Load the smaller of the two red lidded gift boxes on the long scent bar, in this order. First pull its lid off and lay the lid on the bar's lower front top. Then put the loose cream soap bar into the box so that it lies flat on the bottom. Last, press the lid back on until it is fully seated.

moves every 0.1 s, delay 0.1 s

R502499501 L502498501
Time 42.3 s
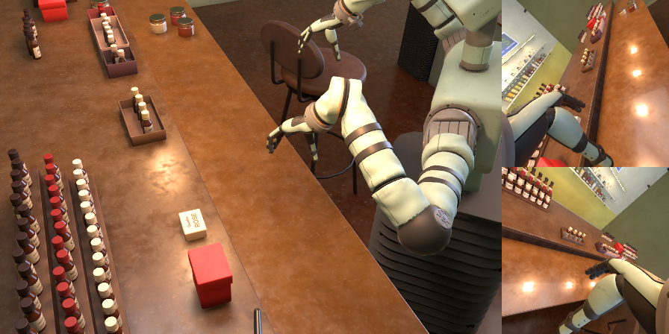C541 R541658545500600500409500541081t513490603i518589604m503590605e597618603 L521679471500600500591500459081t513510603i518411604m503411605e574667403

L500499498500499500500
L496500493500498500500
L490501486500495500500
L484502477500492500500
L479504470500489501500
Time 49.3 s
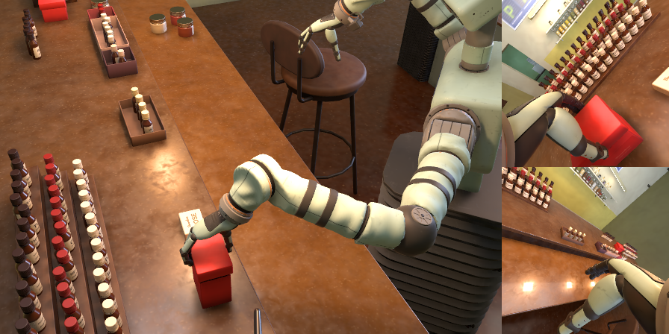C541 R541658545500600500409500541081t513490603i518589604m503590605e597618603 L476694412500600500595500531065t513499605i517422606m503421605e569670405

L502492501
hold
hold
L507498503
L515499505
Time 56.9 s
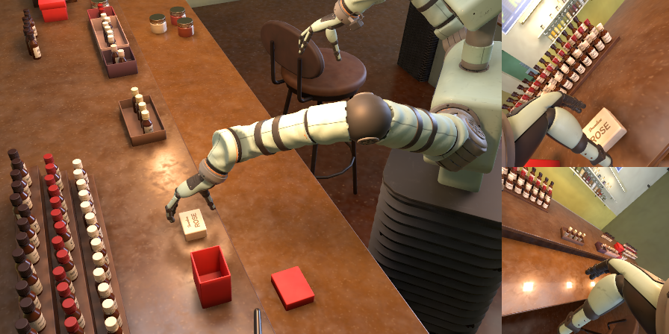C541 R542657545500600500409500541081t513490603i518589604m503590605e597617603 L463709455500600500595500530081t512508604i518413605m503412605e551634441

L501502500t500495501i500502501m500503500
L502507500t500493501i500504501m500505500
L502511500i500504500
L501514500i500504500m500505500
L501513500i500503500m500504500
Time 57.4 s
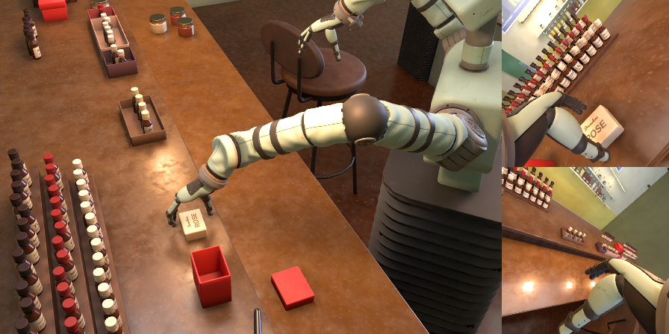C541 R541657545500600500409500541081t513490603i518589604m503590605e597617603 L463714455500600500595500530072t513502605i517417606m503417605e549636442

L501509501t500499500i500501500m500501500
Lt500493501i500504501m500502500
L502499500t500501500i501500500m500501500
Lt500494501i500504501m500503500
Lt500490500i500507500m500505500
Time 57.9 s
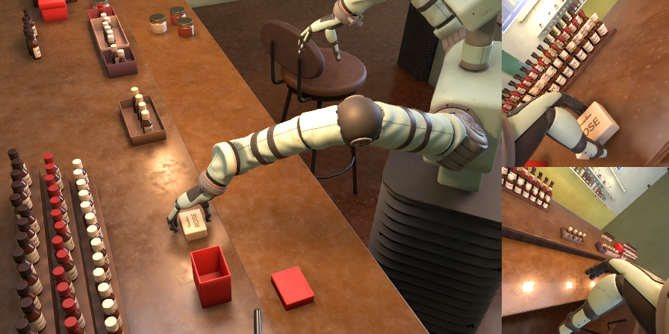C541 R541657545500600500409500541081t513490603i518589604m503590605e597617603 L462718455500600500595500530066t513499605i518421606m503420605e548637444

Lt501485500i499509501m500506500
Lt500505499i500497499m500498500
Lt500509499i500499499m500502500
Li500493499m500505500
Lm500505500
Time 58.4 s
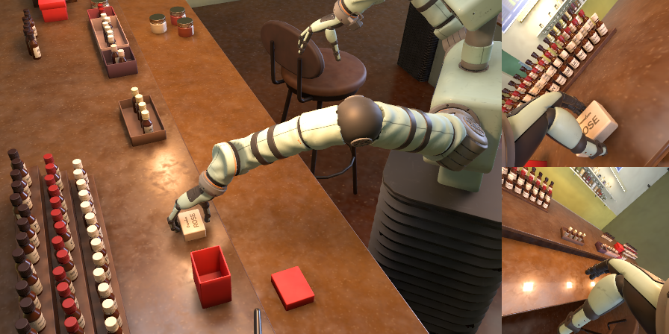C541 R541658545500600500409500541081t513490603i518589604m503590605e597617603 L462718455500600500595500530061t513497605i517424606m503424605e548637444

Lm500505500
Lt500501500m500505500
Li500499500m500505500
Lt500501500m500505500
Lt500501500i500499500m500505500
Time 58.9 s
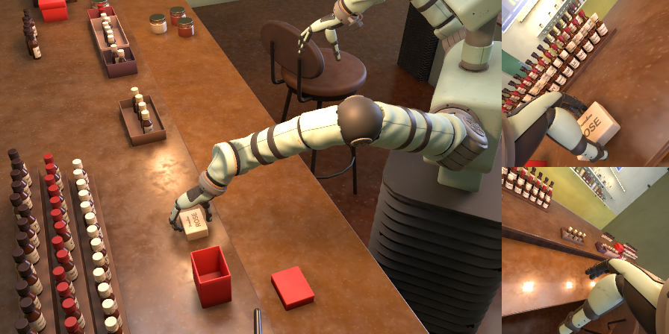C541 R541658545500600500409500541081t513490603i518589604m503590605e597617603 L462718455500600500595500530062t513500605i517419606m503432606e548637444

Lm500505500
Lt500501500i500499500m500505500
Lm500506500
Lt500501500m500506500
Li500499500m500506500
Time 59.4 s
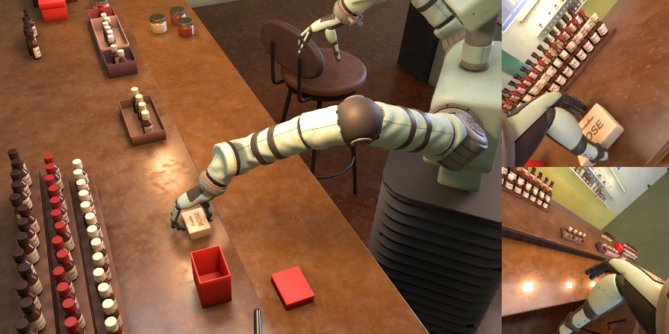C541 R541657545500600500409500541081t513490603i518589604m503590605e597617603 L462718455500600500595500530061t513502605i517418606m503439606e548637444

Lt500495500i500502500m500501499
Lt500489501i500506501m500501499
Lt500483501i500509501m500502498
Lt500487501m500505498
Lt500489500i500505500m500508497
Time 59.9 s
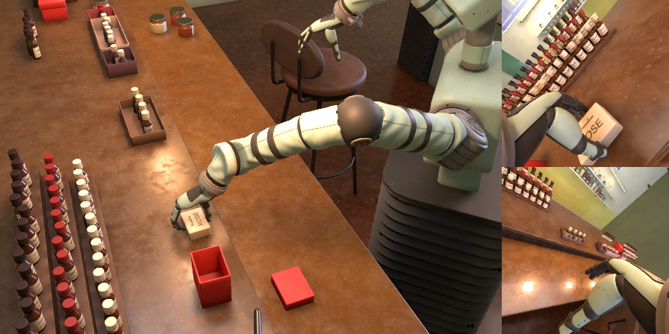C541 R541657545500600500409500541081t513490603i518589604m503590605e597617603 L463718455500600500595500530054t513497605i517424606m503437606e548637444

Lt500492500i500503500m500510497
Lt499492500
Lt499491500i500502500m501511498
L502494501
L502488501
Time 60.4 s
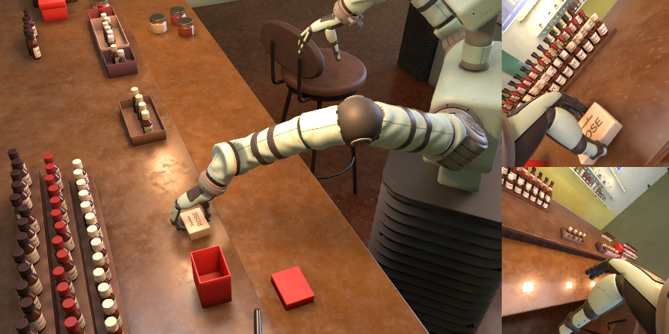C541 R541658545500600500409500541081t513490603i518589604m503590605e597617603 L462717455500600500595500530051t514497605i517428606m503438606e548637444

L502478500500501501500t498489500
L502465501
L503456498500501500500
L504452492500502500500
L507458481500502500500
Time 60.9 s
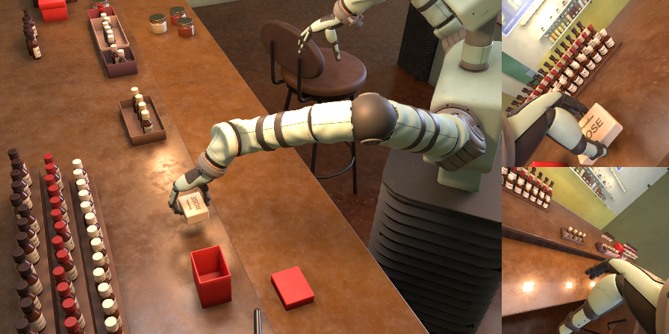C541 R541657545500600500409500541081t513490603i518589604m503590605e597617603 L463701454500600500596500529051t513497605i517429606m503438606e552633439

L512470466500502500500
L514482456499502500500
L515491452499502500500
L516496452
L516498452500501500500
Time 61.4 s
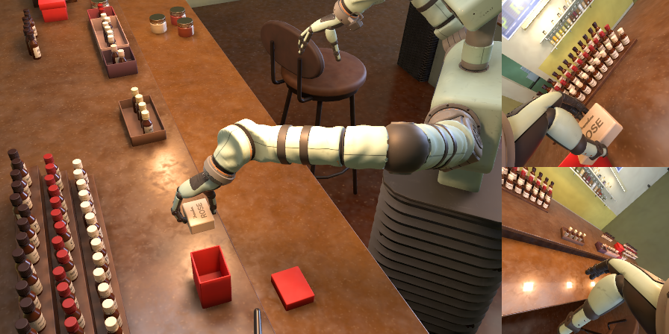C541 R541657545500600500409500541081t513490603i518589604m503590605e597618603 L469690432500600500597500525051t513497605i517429606m503438606e563636422

L515499455500502499500
L514500461
L511503472499501500500
L507507487
L504506496
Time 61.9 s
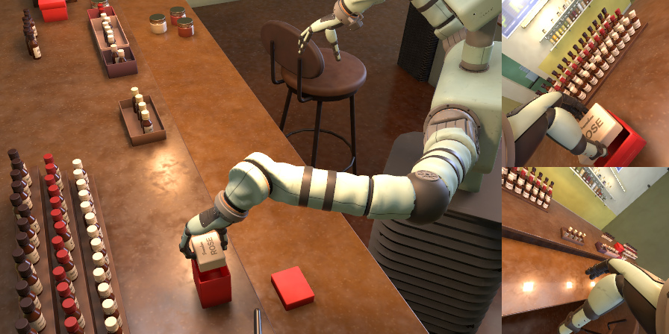C541 R541657545500600500409500541081t513490603i518589604m503590605e597618603 L475692411500600500598500522051t513497605i517429606m503438606e571652408

hold
hold
hold
hold
hold
hold
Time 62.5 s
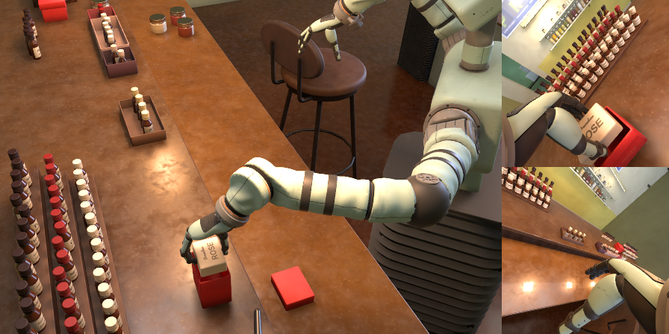C541 R541658545500600500409500541081t513490603i518589604m503590605e597618603 L475694411500600500598500522051t513497605i517429606m503438606e571653407

hold
L503497502
hold
hold
L503498500
hold
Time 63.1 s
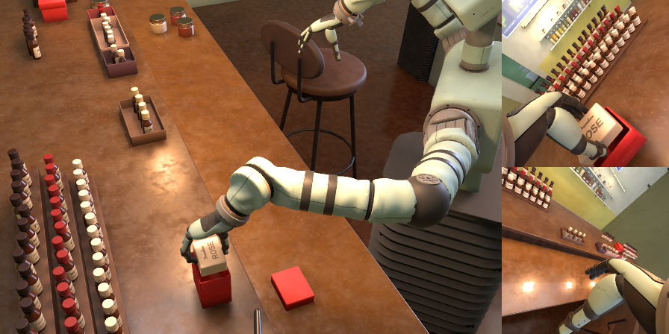C541 R541658545500600500409500541081t513490603i518589604m503590605e597618603 L475694411500600500598500522051t513497605i517429606m503438606e572654407

L502501500503499501500
L502504500505499501500
L502505501
L502505501501500500500
L503505501
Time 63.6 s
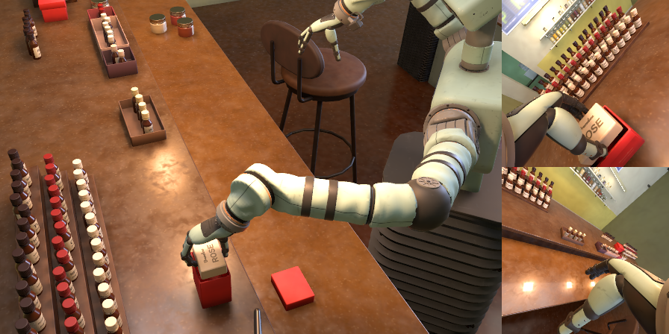C541 R541657545500600500409500541081t513490603i518589604m503590605e597618603 L475696411499600504597499523051t513497605i517429606m503438606e572655406

L503503501
hold
hold
L503498501
hold
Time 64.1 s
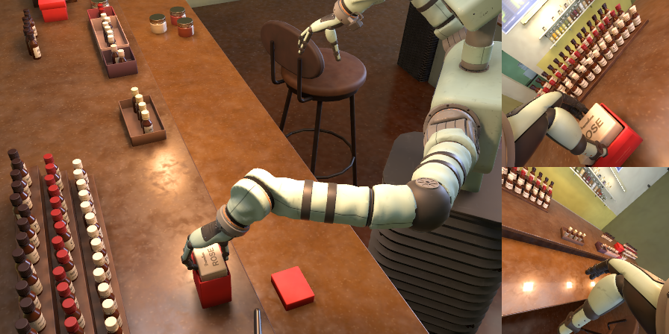C541 R541657545500600500409500541081t513490603i518589604m503590605e597618603 L475698411500600505597499523051t513497605i517429606m503438606e572655406

Lt498492500m500508498
Lt499497500m500503499
Lt500501500i500499500m500499500
Lt500501500i500498500
Lt500502500i500497500m500498500
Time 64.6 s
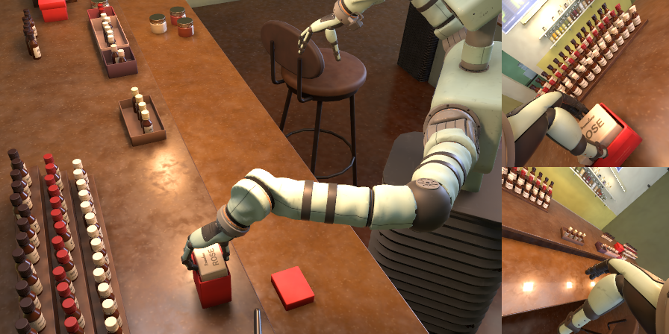C541 R541658545500600500409500541081t513490603i518589604m503590605e597618603 L475698411500600505597499523053t512498605i517429606m503436607e572655406

Lt500502500i500497500m500498499
Lt500506500i500492500m500492499
Lt500510499i500489499m500482499
Li500488498m500476499
Lt500506498i500492498
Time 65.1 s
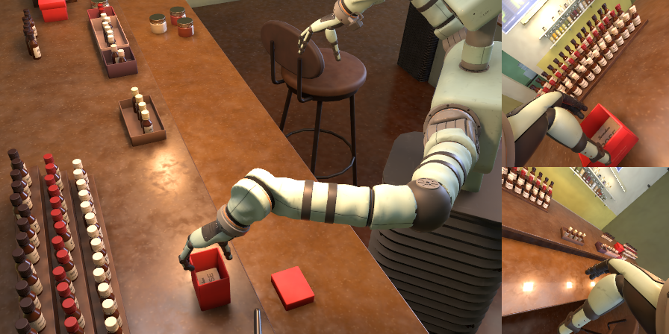C541 R541658545500600500409500541081t513490603i518589604m503590605e597618603 L475698411500600505597499523072t512506604i517418606m503424606e572655406

Li500495498
Lm500497500
Li500498500
hold
hold
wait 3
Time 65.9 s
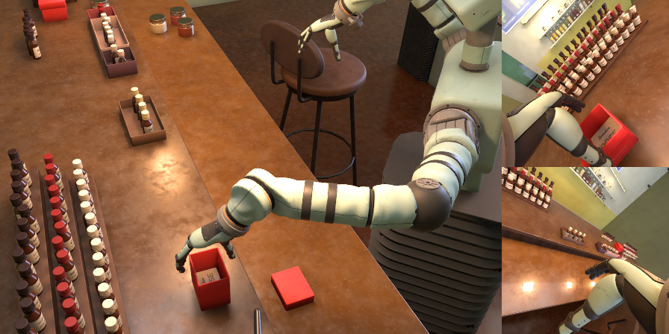C541 R541657545500600500409500541081t513490603i518589604m503590605e597618603 L475698411500600505597499523081t512510603i518411604m503410605e572655406

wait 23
L502492501
L505486502
L518486507
L533490512500499500500
L544494515499497500500
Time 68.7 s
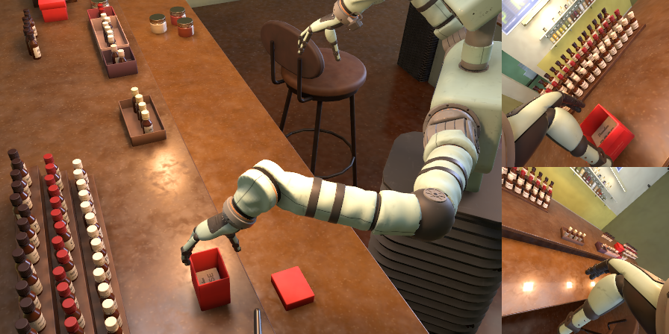C541 R541658545500600500409500541081t513490603i518589604m503590605e597618603 L480694413499600505597499523081t512510603i518411604m503410605e574659404

L549498516499497500500e530525486
L551500517499498500500e533520488
L550503518499498499500
L548510518499497498500
L545518517500497498500
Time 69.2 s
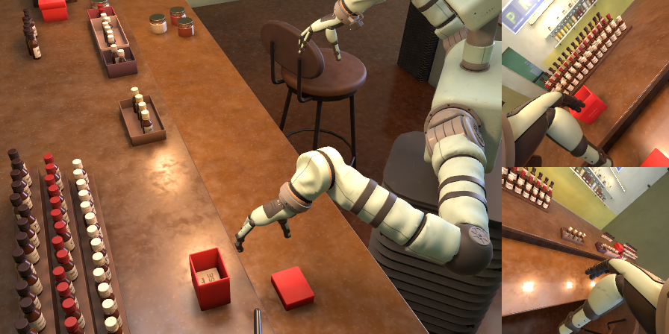C541 R542657545500600500409500541081t513490603i518589604m503590605e597617603 L506695421498600502596501528081t512510603i518411604m503410605e591673396

L538529514500497499500
L528539511499497499500
L516545507499497498500
L507548503500498499500
L503546502500498499500
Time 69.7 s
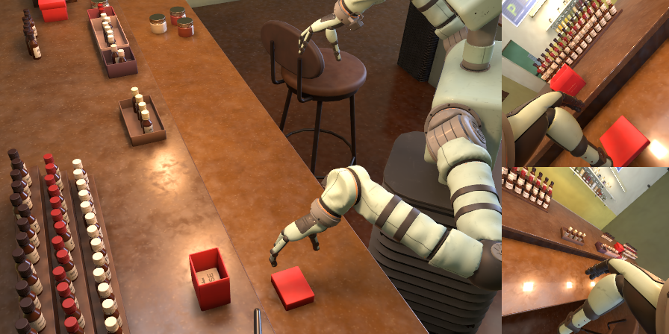C541 R542657545500600500409500541081t513490603i518589604m503590605e597618603 L521716427500600500594500534081t512510603i518411604m503410605e605683395

L502540501
L502528500500499500500
L502516501
L502506501500499500500
hold
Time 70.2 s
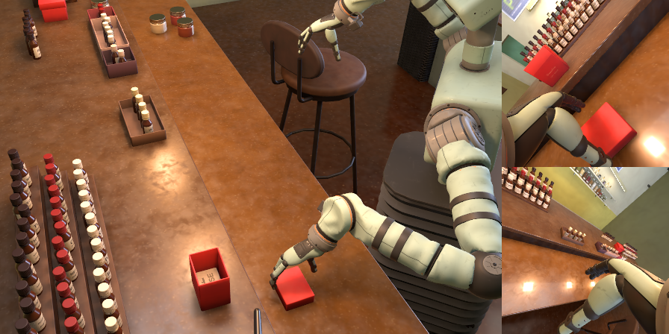C541 R541657545500600500409500541081t513490603i518589604m503590605e597617603 L521733427500600500593500536081t512510603i518411604m503410605e607691397

hold
hold
hold
L500498500
hold
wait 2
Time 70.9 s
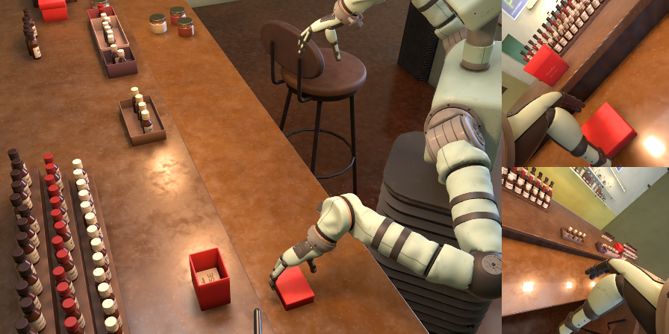C541 R541658545500600500409500541081t513490603i518589604m503590605e597618603 L521733427500600500593500537081t512510603i518411604m503410605e607692397

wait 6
L501503500
L501508501
L501513501499500501500
L501516500e503515504
L501514501500501500500
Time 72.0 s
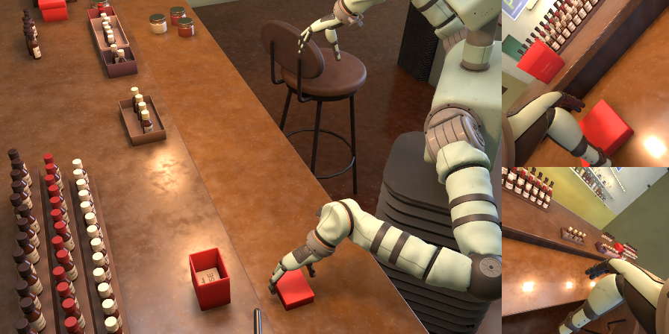C541 R541657545500600500409500541081t513490603i518589604m503590605e597618603 L521738427500600499593500537081t512510603i518411604m503410605e607694398

L501509501
L502503500
L502500501
hold
hold
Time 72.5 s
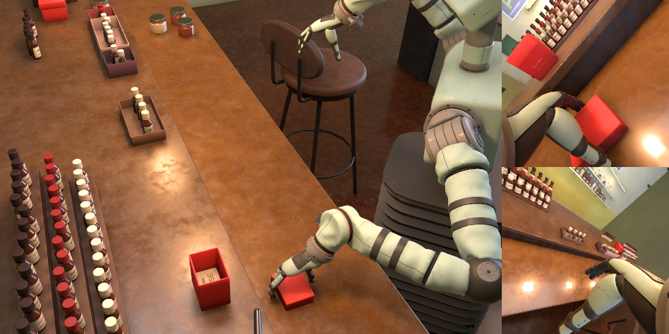C541 R541657545500600500409500541081t513490603i518589604m503590605e597618603 L521742427500600500593500536081t512510603i518411604m503410605e608698399

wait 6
Lt500498501i500502501m500501500
Lt500490502i500508501m500505500
hold
Lm500505500
Lt500496500i500505500m500505500
Lt500497500i500505500m500505500
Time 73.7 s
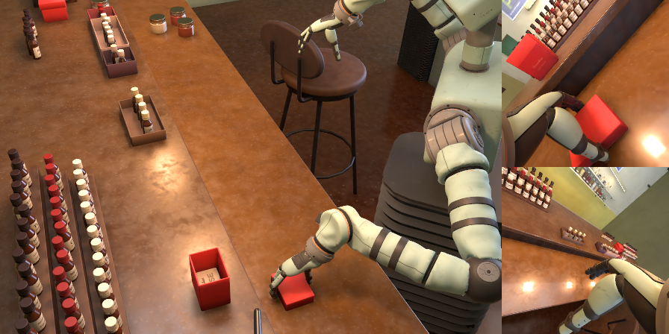C541 R541658545500600500409500541081t513490603i518589604m503590605e597618603 L521742427500600500593500536072t512501605i517419605m503415605e608698399

Lt500502500i500501500m500505500
Lm500505500
Lm500505500
Lt500501500m500505500
Lt500496501i500504501m500501500
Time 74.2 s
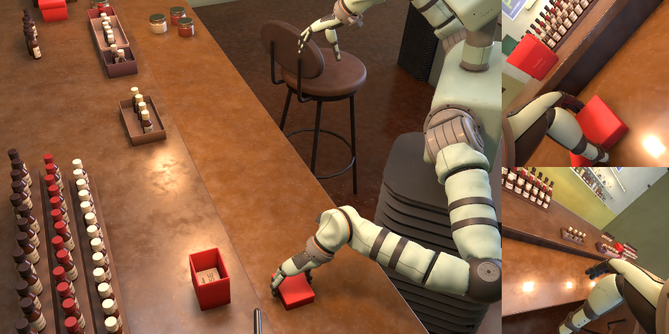C541 R541658545500600500409500541081t513490603i518589604m503590605e597618603 L521742427500600500593500536070t512503605i517420605m503422605e608698399

Lt501488501i500508501m500501500
Lt501481501i500511501m500503500
Li500510500m500505500
Li500511500m500506499
Li500512500
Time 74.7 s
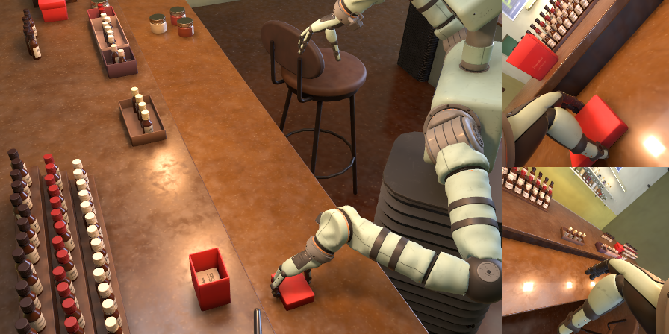C541 R541658545500600500409500541081t513490603i518589604m503590605e597618603 L521742427500600500593500536065t513499605i518422606m503422605e608698399

hold
Li500511500
L501494500
L501487500
L502476501
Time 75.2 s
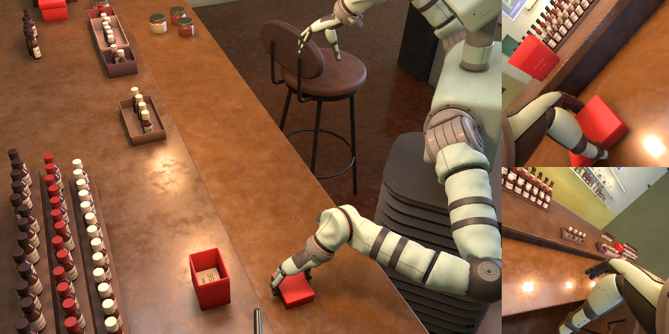C541 R541658545500600500409500541081t513490603i518589604m503590605e597618603 L520741427500600500593500536064t513500605i518423605m503423605e608697398

L501463501501500500500
L501453500
L501448500501500499500
L501446501
L501445501501501499500
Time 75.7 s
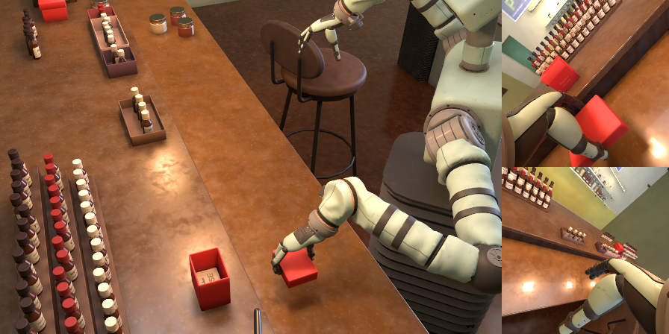C541 R541657545500600500409500541081t513490603i518589604m503590605e597618603 L520718427501600502593499536064t513500605i518423605m503423605e606686396

L495447498502501499500
L487450494502500499500t499485500m501505500
L476459490502500499500
L464471485502500499500
L457483482501500499500
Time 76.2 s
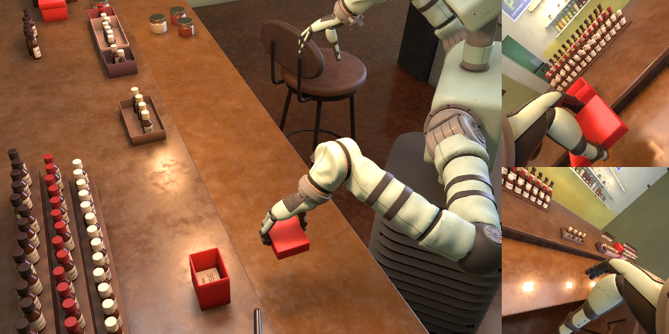C541 R542657545500600500409500541081t513490603i518589604m503590605e597618603 L512692424503600506594495534064t512500605i518424605m504423605e597672395

L453493481501500500500
L452498480501501500500
L453500480501501500500t502485501
L456501481501500501500
L461502483500500501500
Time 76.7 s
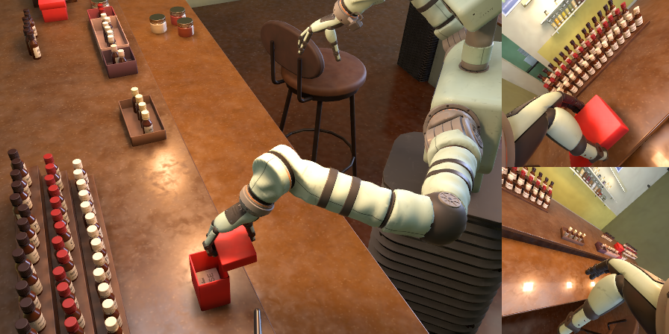C541 R541658545500600500409500541081t513490603i518589604m503590605e597618603 L485690413506599510594491533064t512500605i518424605m504423605e578659402

L472503486
L487506491499499502500
L497507496
hold
L503500499
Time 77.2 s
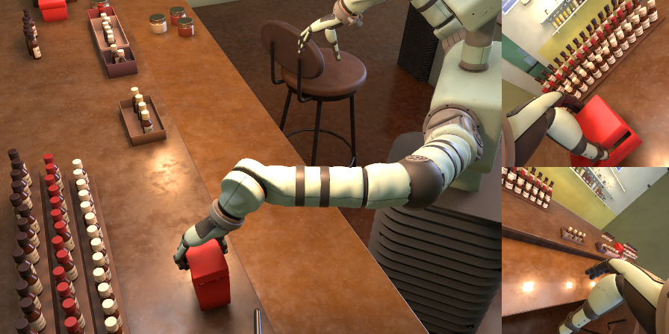C541 R541658545500600500409500541081t513490603i518589604m503590605e597618603 L474693408505599510594492533064t513500605i518424605m504423605e569647411

hold
hold
hold
hold
L504498501
